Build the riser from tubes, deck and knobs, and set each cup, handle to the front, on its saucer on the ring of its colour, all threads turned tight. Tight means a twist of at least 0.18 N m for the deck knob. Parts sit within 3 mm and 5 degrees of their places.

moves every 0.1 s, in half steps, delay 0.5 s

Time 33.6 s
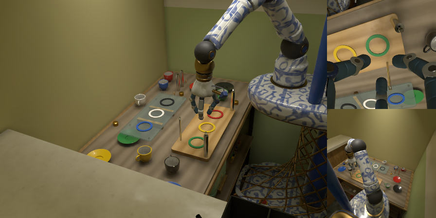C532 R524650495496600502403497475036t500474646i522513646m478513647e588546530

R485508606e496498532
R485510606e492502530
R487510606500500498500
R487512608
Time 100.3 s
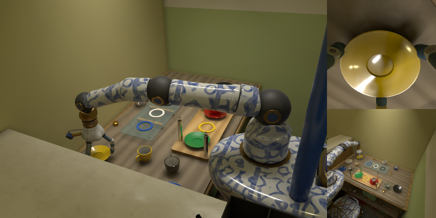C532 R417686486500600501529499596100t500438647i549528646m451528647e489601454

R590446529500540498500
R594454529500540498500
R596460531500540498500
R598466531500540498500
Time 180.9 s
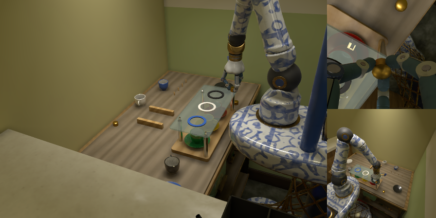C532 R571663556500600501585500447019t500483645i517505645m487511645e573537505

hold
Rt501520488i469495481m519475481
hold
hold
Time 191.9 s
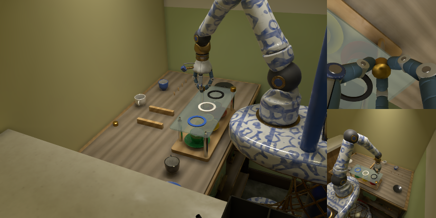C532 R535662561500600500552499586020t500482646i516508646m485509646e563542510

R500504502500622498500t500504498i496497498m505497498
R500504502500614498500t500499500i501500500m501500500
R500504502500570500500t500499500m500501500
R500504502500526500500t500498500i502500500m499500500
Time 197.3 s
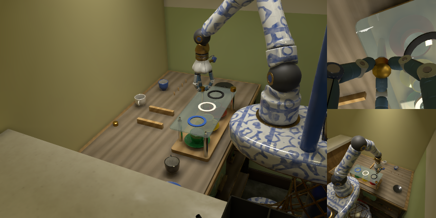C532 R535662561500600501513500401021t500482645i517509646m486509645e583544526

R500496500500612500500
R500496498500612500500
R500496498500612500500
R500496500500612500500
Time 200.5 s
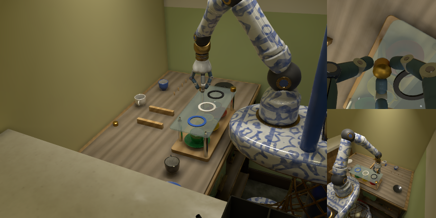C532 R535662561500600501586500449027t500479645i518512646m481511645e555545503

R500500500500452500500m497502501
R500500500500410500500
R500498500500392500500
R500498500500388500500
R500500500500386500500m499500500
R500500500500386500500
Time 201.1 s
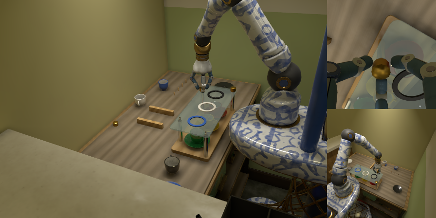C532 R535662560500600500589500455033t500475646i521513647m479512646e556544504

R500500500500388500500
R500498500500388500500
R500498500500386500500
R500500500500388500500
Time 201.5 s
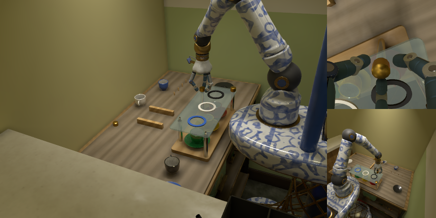C532 R535662561500600501594500534037t500473646i523514647m477513646e561543508

R500500500500388500500
R500500500498386500500
R500500500498386500500
R500500500500388500500
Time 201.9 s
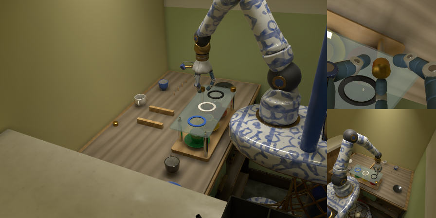C532 R535662561500600501536499593038t500473646i523514647m477513646e565542511

R500498500500388500500
R500498498500386500500e526500520
R500500500500386500500
R500500500500388500500
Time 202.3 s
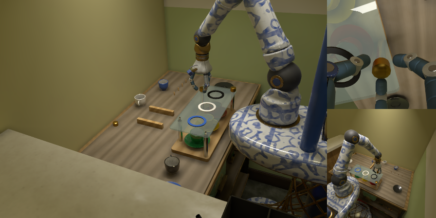C532 R535662561500600500453500588038t500473646i523514647m477513646e570542515

R498500500500388500500
R500500500500386500500
R500498500500386500500
R500498498500388500500
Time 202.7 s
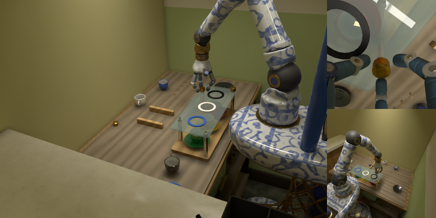C532 R535662560500600501403500522038t500473646i523514647m477513646e575542519

R500500498500388500500
R502500500500388500500t500502500i497498500m502499500
R500500500500388500500t500508500i492496500m507496500
R500500500500394500500t500505500i497498499m503498500
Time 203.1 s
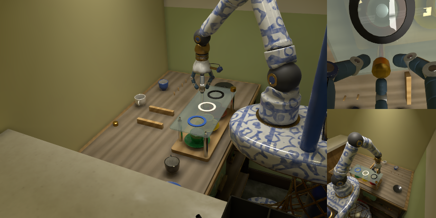C532 R535662561500600501419501441038t500473646i523514647m477513646e579542522

R500500500500434500500t500505498i493496497m507497497
Rt500501500i498499500m502499500
Rt500504501i497498501m503498501
R500500500500500500500t500499500i500500501m499500500
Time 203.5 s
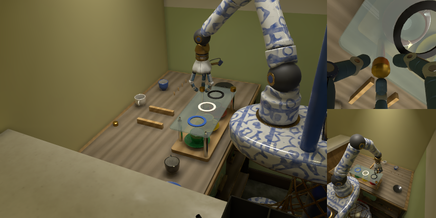C532 R535662560500600501491501400036t500474646i522513647m477513646e584544526

Rt500504498i494496496m505497497
R500500500500508500500t500506496i490494494m509495495
R500500500500548500500t500507497
R500498500500590500500t500508497i490494495m509495496
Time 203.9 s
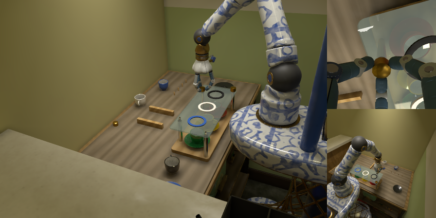C532 R535662560501600501531501405025t500479646i518510646m482510646e586545528

R500498500500610500500t500509496i488494494m509494495
R500498500500612500500t500510495i486493492m511493494
R500498500500612500500t500511494i485492491m513492493
R500498500500614500500t500512495i484491491
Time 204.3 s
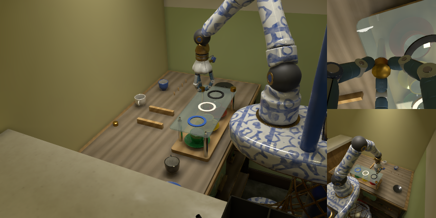C532 R535662560500600501516500401022t500481645i516509645m484509645e584544527

R500496500500614500500t500512495m513492493
R500496500500612500500
R500498500500612500500
R500498500500614500500
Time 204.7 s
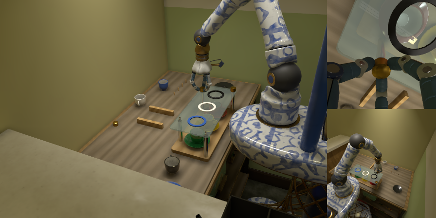C532 R535662560500600500438500422021t500481645i516509645m484509645e579543523

R500496500500614500500
R502498500500612500500
R500498498500612500500
R500498498500614500500
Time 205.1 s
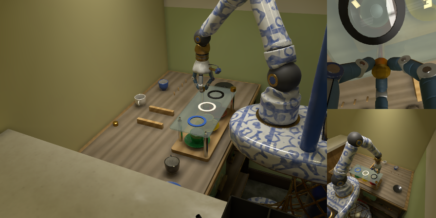C532 R535662561500600501400500496020t500481645i515509645m484509645e575542519

R500498500500614500500
R500498500500612500500
R500498500500612500500e486502488
R500498500500614500500
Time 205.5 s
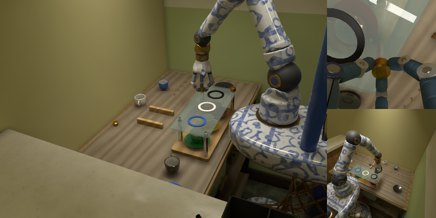C532 R535662561500600501431499572020t500482645i515509645m484509645e570542515

R500498500500614500500
R500498500500612500500
R500498500500612500500
R500498500500614500500
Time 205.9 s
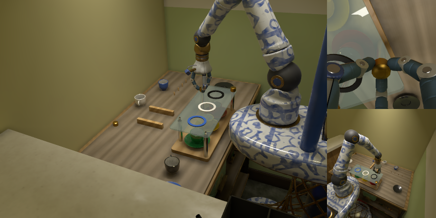C532 R535662561500600501509499600020t500482645i515509645m484509645e566542512

R500498500500614500500
R500498500502612500500t500509495i489492493m509493495
R500498500502612500500t500503499i496497498m503498499
R500498500500606500500t500499500i501500500m499500500
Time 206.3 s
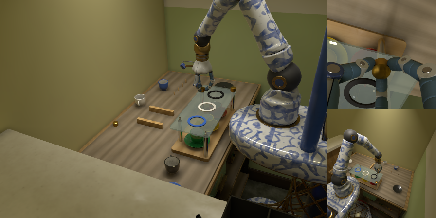C532 R535663561500600500581500559020t500482645i515509645m484509645e562543509

R500498500500566500500t500499500i501501500m499501500
R500498500500522500500t500498500i501501500m498501500
Rt500498500i501501500
hold
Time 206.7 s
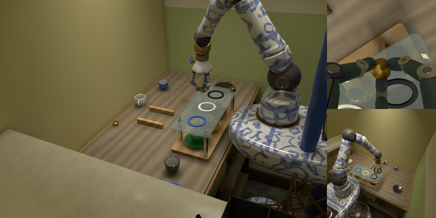C532 R535662560500600500597500477021t500481645i515509645m484509645e557544505

hold
R500500500
R498500500t500499500i502501500m499500500
Rt500498500m498501500
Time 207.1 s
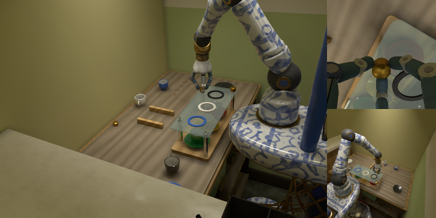C532 R535662560500600500587500450027t500478646i518511646m482511646e555545503

hold
Ri502501501m498501501
Rt500499501
hold
R500500500500476500500i501500500m499500500
R500500500500430500500i501500500
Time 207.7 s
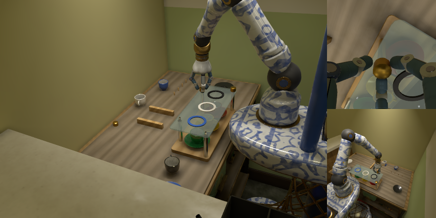C532 R535662560500600500587500450031t500476646i520512646m480512646e555545503

R500498500500398500500
R500498500500388500500
R500500500500388500500
R500500500500388500500
R500500500500386500500
R500500500500386500500
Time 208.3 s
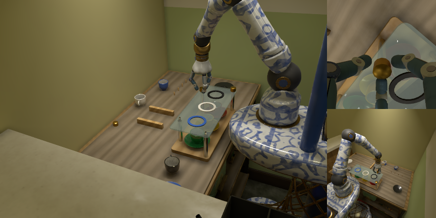C532 R535662560500600500598500483033t500475647i521512646m479512646e558544506

R500498500500386500500
R500498500500388500500
R500500500500388500500
R500500500498388500500
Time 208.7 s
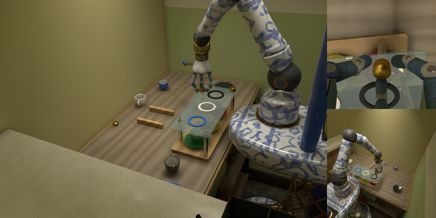C532 R535662560501600501578499563033t500475647i521512646m478512646e562543509

R500500500498388500500
R500500500500388500500
R500500500500388500500
R500498500500386500500
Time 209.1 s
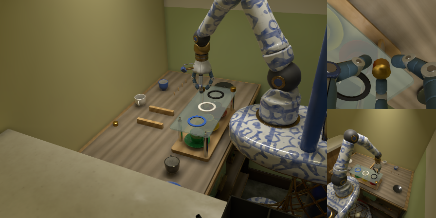C532 R535662560501600501504499600033t500475647i521512646m478512646e567542512

R500498500498386500500
R502500500498388500500e526502522
R500500500500388500500
R500500500500386502500
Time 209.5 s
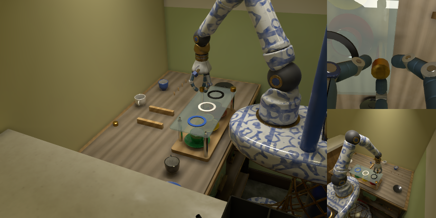C532 R535662560500600501427500569033t500475647i521512646m478512646e571542516

R500500498500386500500
R500500500500388500500
R500500500500388500500
R500500500500388500500
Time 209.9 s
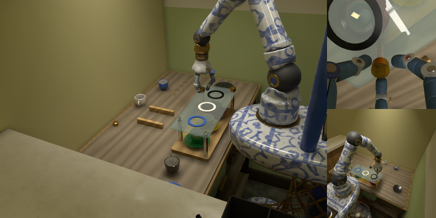C532 R535662561500600500400500491033t500475647i521512646m478512646e576542520

R500498500500388500500t500506500i496498500m504498500
R500498500500386502500m508495500
R502500500500412502500i496498500m505497500
R502500500500458500500t500505500i496497500m504498500
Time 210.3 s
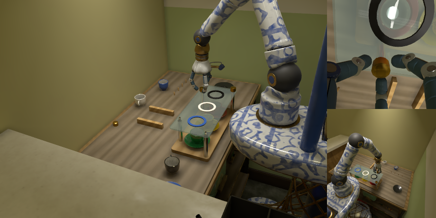C532 R535662560500600500442500419033t500475647i521512646m478512646e580543524

Rt500501500i496497500m500501500
Rt500506497i494496497m508497497
Rt500510494i488493493m514493493
R498500498500526500500t500512494i487492492m515492492
